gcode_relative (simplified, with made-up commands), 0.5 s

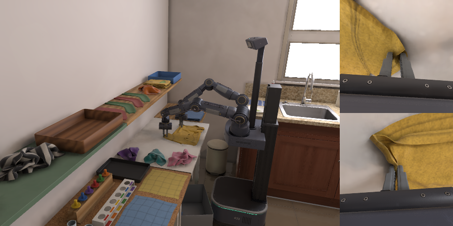R 598 -142 767, 0 0 -100, -100 -1 0, 4. L 681 89 755, 3 -10 -99, 97 26 0, 15. Base. Camera 70 2009 1670, 27 -90 -33, -96 -29 1

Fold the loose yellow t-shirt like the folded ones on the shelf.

T1 G91 G1 X0.0 Y0.0 Z0.0 A0.0 B0.0 C0.0 S5.7
T2 G91 G1 X0.4 Y-0.1 Z0.0 A0.0 B0.0 C-0.3 S1.4
